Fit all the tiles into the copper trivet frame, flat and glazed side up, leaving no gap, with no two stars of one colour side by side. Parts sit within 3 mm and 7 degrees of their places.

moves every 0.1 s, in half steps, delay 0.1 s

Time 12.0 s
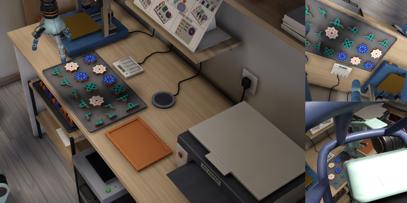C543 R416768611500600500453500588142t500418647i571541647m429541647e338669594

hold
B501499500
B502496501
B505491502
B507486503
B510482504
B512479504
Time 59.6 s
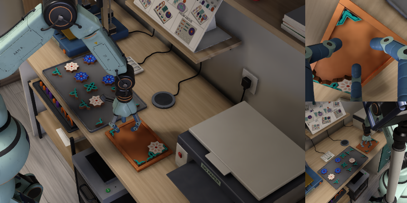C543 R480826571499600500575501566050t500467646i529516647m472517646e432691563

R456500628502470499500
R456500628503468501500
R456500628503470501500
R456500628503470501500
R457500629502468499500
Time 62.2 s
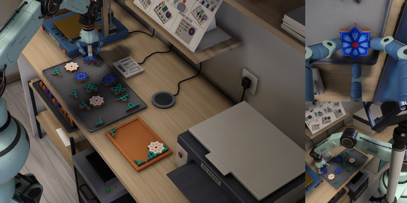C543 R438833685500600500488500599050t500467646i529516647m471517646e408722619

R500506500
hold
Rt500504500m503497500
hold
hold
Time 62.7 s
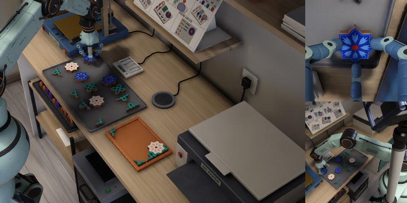C543 R438834685500600500488500599048t500469646i529517646m473516646e408723620

Rt500504500m504498500
R498504501t500499500
Rm504498500
Rt500499500m504497500
hold
Rt500499500m504497500
Rm505497500
hold
Ri499500500m502499499
R498506497t500504500i495497499m506497498
Rt500506499i492496498m508495497
R499502498
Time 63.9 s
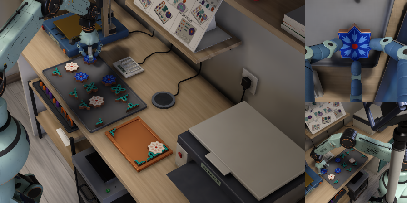C543 R438834685500600501488499599045t500469647i527516646m476514647e408722619

R499498498
R499486498
R500470500
R500468500
R500482500
hold
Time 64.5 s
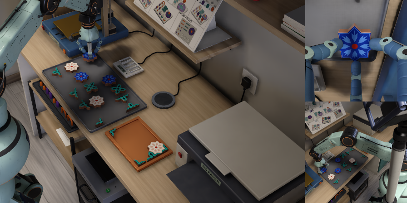C543 R438829685500600501488499599045t500468647i527516646m476514647e407719618

hold
R506492482500504500500
R515484460500512500500
R527482432500522500500
R535486408500528500500
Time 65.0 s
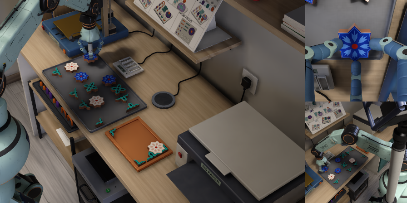C543 R441826677500600501497499600045t500468647i527516646m476514647e409712614

R540488393500532500500
R544490384498536501500
R545492381498536501500
R546496383498536501500
R546498383498538501500
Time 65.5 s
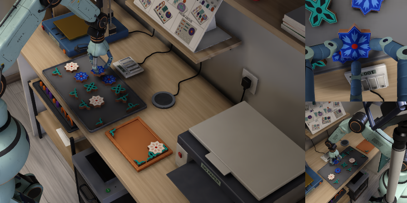C543 R454824646500600501530499595045t500468647i527516646m476514647e417699598

R545498381497538499500
R545498381497536499500
R544498384498536501500
R546500380500538500500
R546500383499536498500
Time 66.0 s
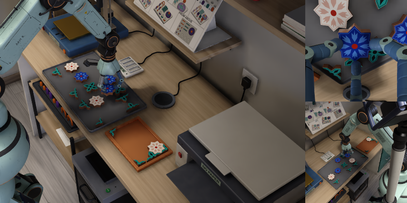C543 R467824614500600501561499579045t500468647i527516646m476514647e424692582

R546500383497536499500
R545500381498536501500
R546500383498536501500
R546500383497536499500
R546500383499536498500
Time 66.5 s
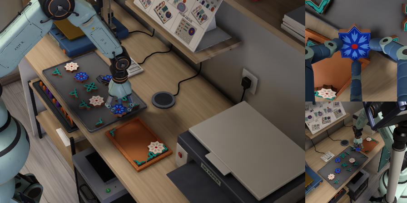C543 R480824581500600501585500553045t500468647i527516646m476514647e431691566

R546502383500536500500
R547504382498538501500
R546506383497538499500
R543510390499534498500
R538512402499530498500
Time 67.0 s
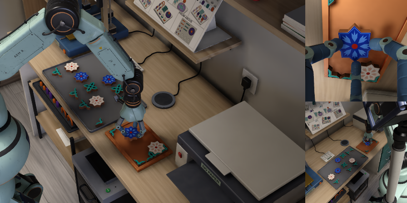C543 R493826550500600501598500522045t500468647i527516646m476514647e439695550

R528514427497524499500
R519514451498516501500
R510508475
R503502493499502498500
hold
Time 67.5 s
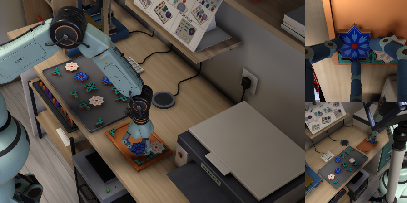C543 R498828538500600501600500509045t500468647i527516646m476514647e442699543

hold
R500510500
R500518500
R502518496
R503512493
